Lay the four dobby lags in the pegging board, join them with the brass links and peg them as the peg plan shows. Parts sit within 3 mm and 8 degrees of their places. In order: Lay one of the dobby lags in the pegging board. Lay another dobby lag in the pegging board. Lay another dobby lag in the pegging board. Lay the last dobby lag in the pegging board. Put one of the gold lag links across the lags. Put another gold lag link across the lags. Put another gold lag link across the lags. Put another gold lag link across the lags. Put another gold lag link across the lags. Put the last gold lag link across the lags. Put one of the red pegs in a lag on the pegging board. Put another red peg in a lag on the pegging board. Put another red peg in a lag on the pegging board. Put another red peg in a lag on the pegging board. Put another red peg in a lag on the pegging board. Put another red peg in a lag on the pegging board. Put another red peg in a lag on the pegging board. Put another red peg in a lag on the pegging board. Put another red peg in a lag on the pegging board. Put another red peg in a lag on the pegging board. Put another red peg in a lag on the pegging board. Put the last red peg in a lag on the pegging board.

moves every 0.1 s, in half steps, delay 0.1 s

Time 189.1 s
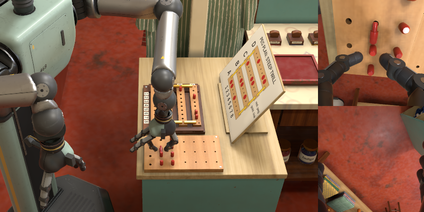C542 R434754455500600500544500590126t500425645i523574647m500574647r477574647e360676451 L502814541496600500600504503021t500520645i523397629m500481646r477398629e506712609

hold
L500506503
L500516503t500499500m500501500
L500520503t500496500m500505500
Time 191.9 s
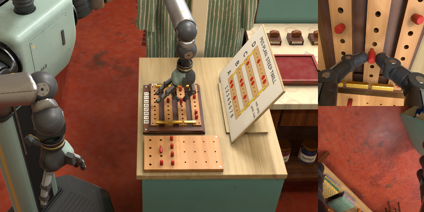C542 R434754455500600500544500590126t500425645i523574647m500574647r477574647e361676451 L523810606497600499600504502008t500515645i523407636m500488647r477408638e501708668

L500504503
hold
hold
hold
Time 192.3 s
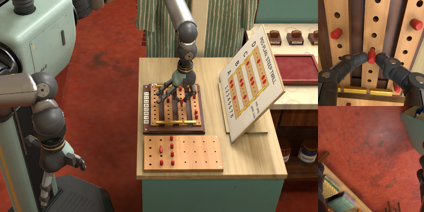C542 R434754455500600500544500590126t500425645i523574647m500574647r477574647e361676451 L523811606497600500600503503008t500515645i523407636m500488647r477408638e501708668

hold
hold
L499498499
hold
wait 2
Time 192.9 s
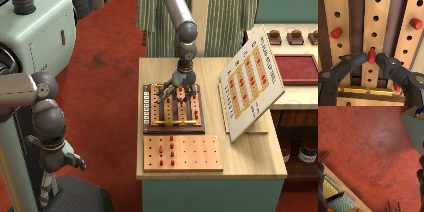C542 R434754455500600500544500590126t500425645i523574647m500574647r477574647e361676451 L523811606497600500600503503008t500515645i523407636m500488647r477408638e501708668

L499500501
L500502500500502497500
L500502500
L497504500
L497506500
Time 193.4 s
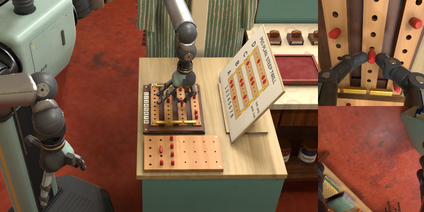C542 R434754455500600500544500590126t500425645i523574647m500574647r477574647e361676451 L523812605498600500600502502008t500515645i523407636m500488647r477408638e502708668

L499506501
L499504501
hold
hold
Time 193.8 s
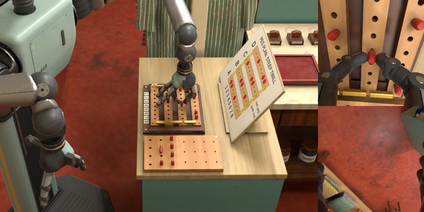C542 R434754455500600500544500590126t500425645i523574647m500574647r477574647e361676451 L523813605498600500600502502008t500515645i523407636m500488647r477408638e502709668

hold
L499502501
L499506501t500497499m500504499r500496497
L499510501497500500500t500499500m500501500r500499499
L499510501t500501500m500499500r500499500
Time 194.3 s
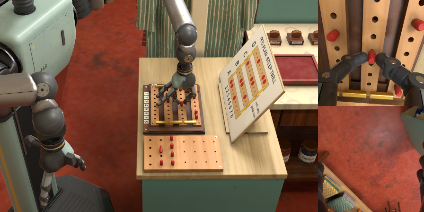C542 R434754455500600500544500590126t500425645i523574647m500574647r477574647e361676451 L523814605498600500600502502009t500515645i523407636m500488647r477407638e502710668

hold
L497500503t500501500m500499500r500499499
Lt500502500m500499500
Lt500504500m500497500
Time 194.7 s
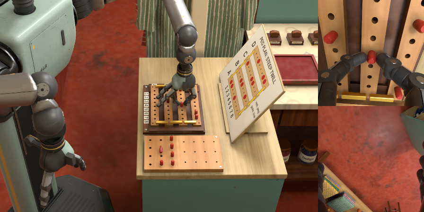C542 R434754455500600500544500590126t500425645i523574647m500574647r477574647e361676451 L523815605498600499600502502011t500516645i523407636m500487647r477408638e502710668

Lt500506500i500497498m500494500r500498498
L497496500t500504500i500494496r500493495
L496478493i500493494r500492494e501484496
L494462480i500494495r500492494
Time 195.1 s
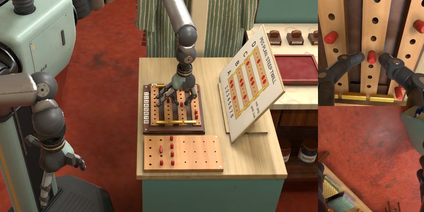C542 R434754455500600500544500590126t500425645i523574647m500574647r477574647e361676451 L523815605498600499600502502021t500521645i523402633m500482647r477404635e502709668

L484470447
L472488413i500496496
L469498396r500498498
L468500388i500496496e525496395
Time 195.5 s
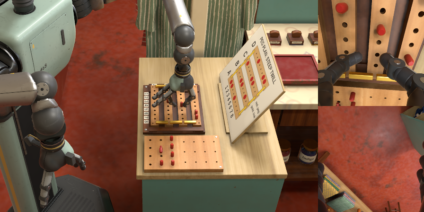C542 R434754455500600500544500590126t500425645i523574647m500574647r477574647e361676451 L519810591498600499600502502022t500521645i523400632m500481647r477399631e506707654

L468498391r500498498
L467498392500500500500i500496496r500497497
L464498392
L466498394
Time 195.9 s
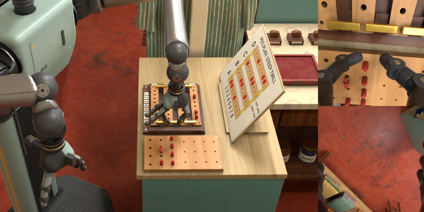C542 R434754455500600500544500590126t500425645i523574647m500574647r477574647e360676451 L512810566497600499600503502022t500521645i523401632m500481647r477400631e509708631

L468500393e490504394
L469500396500500500500
L470500406
L475504422
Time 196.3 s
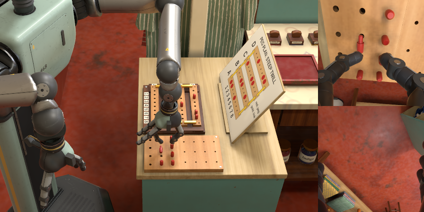C542 R434754455500600500544500590126t500425645i523574647m500574647r477574647e360676451 L505810542497600500600503502022t500521645i523401632m500481647r477400631e506709608

L483512445
L489520471
L495516490
hold
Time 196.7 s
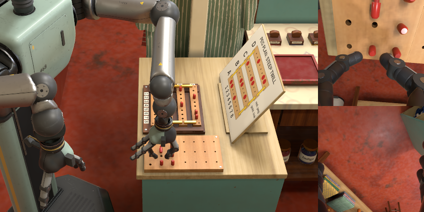C542 R434754455500600500544500590126t500425645i523574647m500574647r477574647e360676451 L502813531497600500600503502022t500521645i523401632m500481647r477400631e503712599

hold
hold
hold
hold
hold
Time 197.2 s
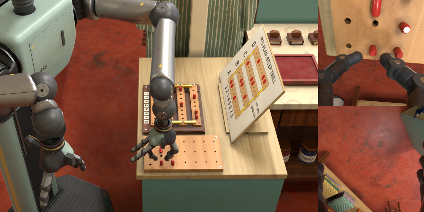C542 R434754455500600500544500590126t500425645i523574647m500574647r477574647e360676451 L502814531497600500600503502022t500521645i523401632m500481647r477400631e503712599

L500498506
hold
hold
L499498501
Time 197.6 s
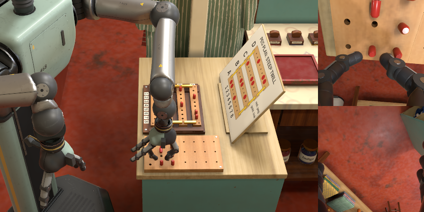C542 R434754455500600500544500590126t500425645i523574647m500574647r477574647e360676451 L502814531497600499600503502022t500521645i523401632m500481647r477400631e503712600

hold
L499502501
L499512501
L499518501t500495499i500496497m500505499r500498498
L499518501t500494499m500506499
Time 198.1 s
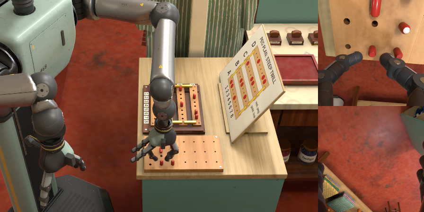C542 R434754455500600500544500590126t500425645i523574647m500574647r477574647e360676451 L502816531497600500600503502022t500521645i523401632m500481647r477400631e503714599

L499514504m500506500
L499506504t500495500m500505500
Lt500495500m500505500
Lm500506500
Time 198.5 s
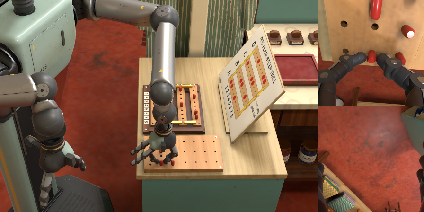C542 R434754455500600500544500590126t500425645i523574647m500574647r477574647e360676451 L502818531497600500600503502010t500515645i523398629m500487647r477401632e503715599

Lt500498499i500501501m500504498
Li500503503m500505498r500500499
L499492501i500504504r500501501
L499478501m500504498
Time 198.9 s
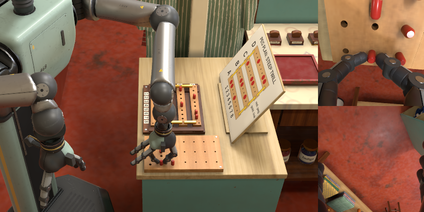C542 R434754455500600500544500590126t500425645i523574647m500574647r477574647e360676451 L502818531497600500600503502009t500515645i523399630m500488647r477402633e503715599

L499462504i500503502
L500452508
L508458532i500502502m500503499r500501500e508472527
L519476567i500504503e517474557
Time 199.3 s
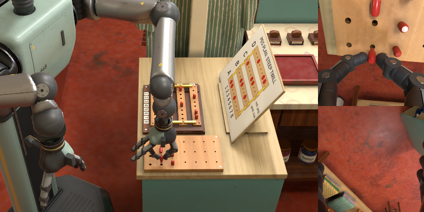C542 R434754455500600500544500590126t500425645i523574647m500574647r477574647e360676451 L503810532497600499600503502009t500515645i523403634m500488646r477402633e504709603

L528490595
L534496609i500502501r500504503
L535498612i500502501
L532498609
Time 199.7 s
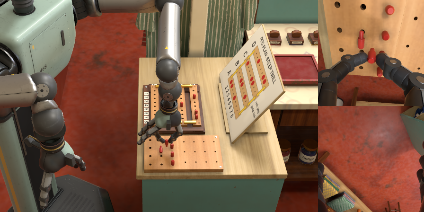C542 R434754455500600500544500590126t500425645i523574647m500574647r477574647e360676451 L509808553497600499600503502009t500515645i523406636m500488647r477405635e509707624

L530498608
L532498612e496494598
L533500611e490496592
L532500609e484498590
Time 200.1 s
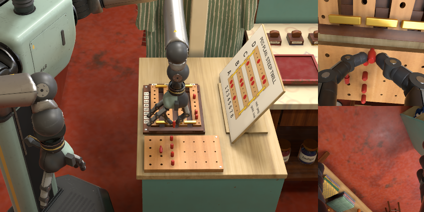C542 R434754455500600501544500590126t500425645i523574647m500574647r477574647e360676451 L516808577497600499600503502009t500515645i523407637m500488647r477407637e508706647

L529500601501500501500e483500580
L522500579e485502557
L516506556
L510516534
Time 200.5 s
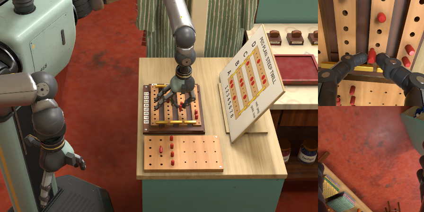C542 R434754455500600500544500590126t500425645i523574647m500574647r477574647e360676451 L522808596497600499600503502009t500515645i523407637m500488647r477407637e504706661

L505516518
hold
L499500501
hold
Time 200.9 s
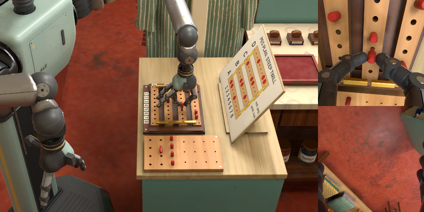C542 R434754455500600500544500590126t500425645i523574647m500574647r477574647e361676451 L523811600497600500600503502009t500515645i523407637m500488647r477407637e504707663

hold
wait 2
L499500499
hold
L497498500
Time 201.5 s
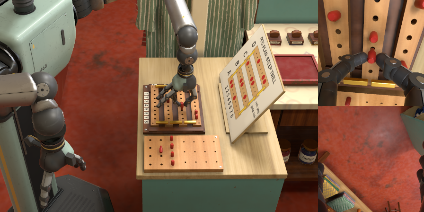C542 R434754455500600500544500590126t500425645i523574647m500574647r477574647e360676451 L523811599497600500600503502009t500515645i523407637m500488647r477407637e504707662

hold
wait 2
L499500501499498501500
L500502500
L500504500499500501500
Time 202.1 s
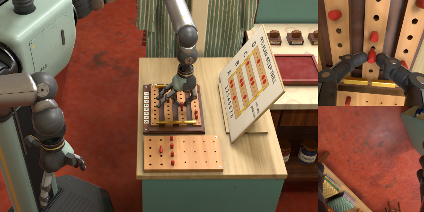C542 R434754455500600500544500590126t500425645i523574647m500574647r477574647e360676451 L523811599496600499600504503009t500515645i523407637m500488647r477407637e504708663

L499504501
L497504503
L499504501
hold
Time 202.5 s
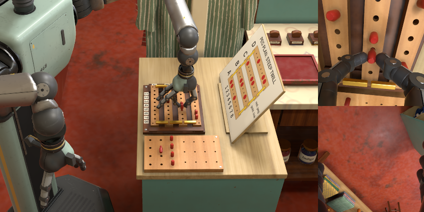C542 R434754455500600500544500590126t500425645i523574647m500574647r477574647e360676451 L523813599496600499600504502009t500515645i523407637m500488647r477407637e504708663

L499500501
hold
hold
L499504501
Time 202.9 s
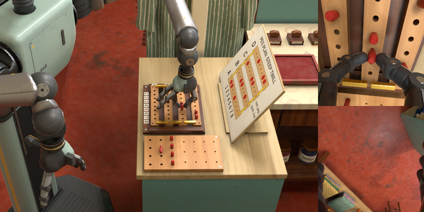C542 R434754455500600500544500590126t500425645i523574647m500574647r477574647e360676451 L523813599496600499600504502009t500515645i523407637m500488647r477407637e504708663

L499508501499500501500m500502499
L499510501t500499500m500501500
L499508501t500501500m500499500
L499504501
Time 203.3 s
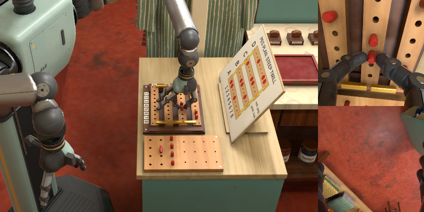C542 R434754455500600500544500590126t500425645i523574647m500574647r477574647e360676451 L524815599495600498600505502010t500515645i523407637m500487647r477407637e504710662

Lt500502500m500499500
Lm500499500
Lt500503500m500497500
Lt500504500i500497498m500494500r500497498
L497496500i500494495r500494495
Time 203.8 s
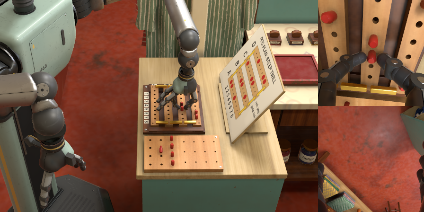C542 R434754455500600500544500590126t500425645i523574647m500574647r477574647e360676451 L524815599495600498600505502014t500518645i523407637m500485647r477407637e504710662

L496478493i500492494r500492494
L494462480i500493495r500493494
L481470447
L470488412501500499500i500498498e522490422
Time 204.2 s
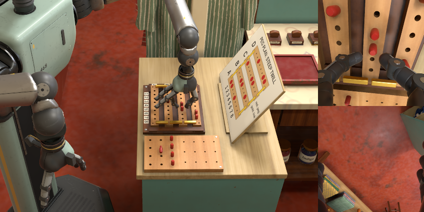C542 R434754455500600500544500590126t500425645i523574647m500574647r477574647e360676451 L523810596495600498600505502022t500520645i523399630m500481647r477399631e505707659

L466498394r500498498e522494400
L466500394501500499500r500498498e517500398
L467502403
L471504415500500497500
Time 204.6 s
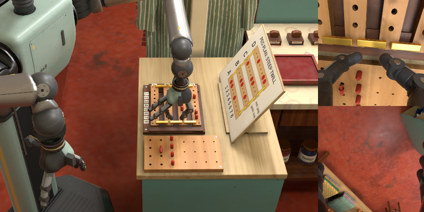C542 R434754455500600500544500590126t500425645i523574647m500574647r477574647e361676451 L516810573496600499600504502022t500520645i523398629m500481647r477402633e509707637

L478514441r500495495
L488520466
L494516489
hold
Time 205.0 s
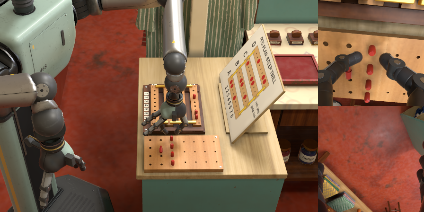C542 R434754455500600500544500590126t500425645i523574647m500574647r477574647e360676451 L512813561497600500600503502022t500520645i523398629m500481647r477402634e509710628

hold
hold
L499498501
hold
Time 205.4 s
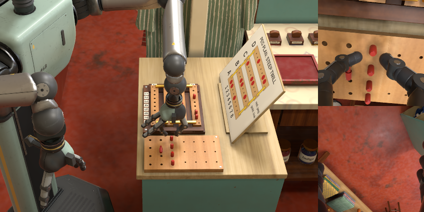C542 R434754455500600500544500590126t500425645i523574647m500574647r477574647e360676451 L512814561497600500600503502022t500520645i523398629m500481647r477402633e509710628

L500502503
L500510503
L500518503t500496500m500504500
L499520504t500495500m500506500
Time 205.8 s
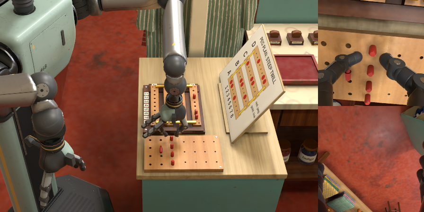C542 R434754455500600500544500590126t500425645i523574647m500574647r477574647e360676451 L512815561497600499600503502022t500520645i523398629m500481647r477402633e509711628

L499514504t500495500
L499506501t500495500m500506500
Lt500495500m500506500
Lt500495500m500506500
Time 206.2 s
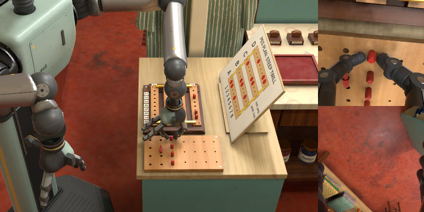C542 R434754455500600500544500590126t500425645i523574647m500574647r477574647e360676451 L512818561497600500600503502011t500515645i523398629m500487647r477402633e510713627

Lt500498499m500504498
L500498503t500498498i500503503m500505497r500497498
L500490503i500504504r500499499
L499476501i500505504
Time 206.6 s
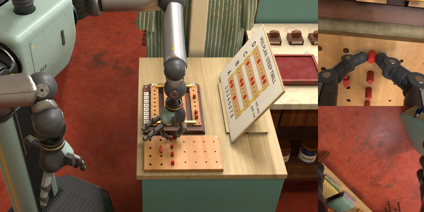C542 R434754455500600500544500590126t500425645i523574647m500574647r477574647e360676451 L512818561497600500600503502009t500515645i523399630m500488647r477401633e510712628

L499460501i500505504r500501501
L497448506m500504499r500503503
L497450527i500504503e497466527
L496466565r500501501
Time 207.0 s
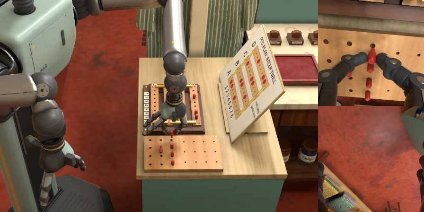C542 R434754455500600500544500590126t500425645i523574647m500574647r477574647e360676451 L512809562497600499600503502009t500515644i523404634m500488647r477403634e509706631

L496482598
L495492619
L495498625
L495500625e471502610
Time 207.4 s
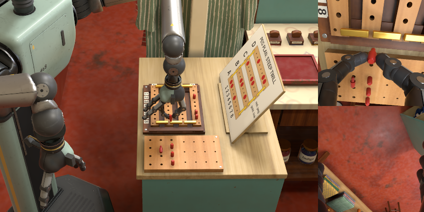C542 R434754455500600500544500590126t500425645i523574647m500574647r477574647e360676451 L511805583497600499600503502009t500515644i523406636m500488647r477403634e506705655

L494500620
L494498615501500501500
L493502598
L495508569
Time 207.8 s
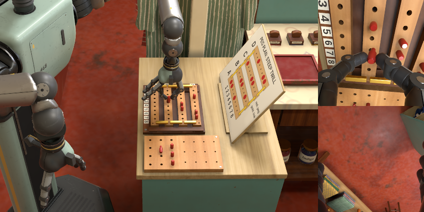C542 R434754455500600500544500590126t500425645i523574647m500574647r477574647e360676451 L510805609497600499600503502009t500515644i523407636m500488647r477403634e496707678

L497518544
L499528521
L499524507
L499512504
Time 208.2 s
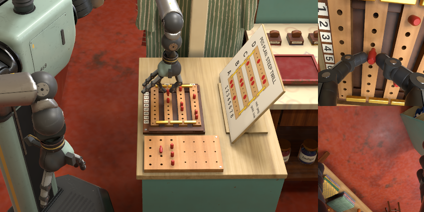C542 R434754455500600500544500590126t500425645i523574647m500574647r477574647e361676451 L510810617497600500600503502009t500515644i523407636m500488647r477403634e494710682

hold
L497498500
hold
L499498501497500503500
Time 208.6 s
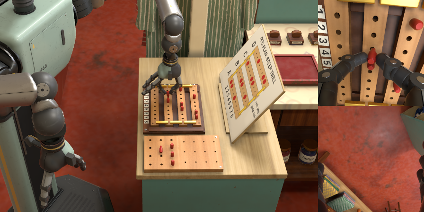C542 R434754455500600500544500590126t500425645i523574647m500574647r477574647e361676451 L509811617497600500600503502009t500515644i523407636m500488647r477403634e494711682

L500502503496500510500
L500504503495500511500
L500504500
L497504500
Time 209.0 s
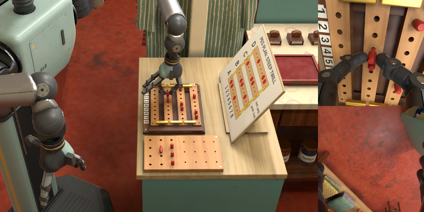C542 R434754455500600500544500590126t500425645i523574647m500574647r477574647e361676451 L510812617491600497600509502009t500515644i523407636m500488647r477403634e493711683

L497504500
L499504501
L499502501
hold
